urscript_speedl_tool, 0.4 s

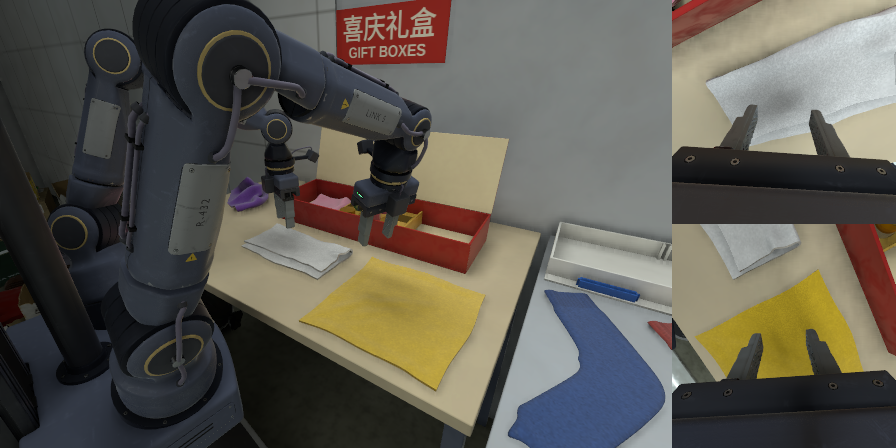R 69 304 577, -13 97 22, 85 -1 52, 48. L -136 350 765, 0 100 0, 46 0 -89, 58. Base. Camera 433, -1 44 90, 100 3 0

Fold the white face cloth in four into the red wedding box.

speedl(in_tool([-0.051, -0.008, -0.058, -0.09, 0.25, 0.27]), a=5) # right
rq_move(144) # right
speedl(in_tool([0.006, 0.039, 0.007, 0.00, -0.01, -0.65]), a=5) # left
rq_move(107) # left
set_base([0.000, 0.000, 0.000])
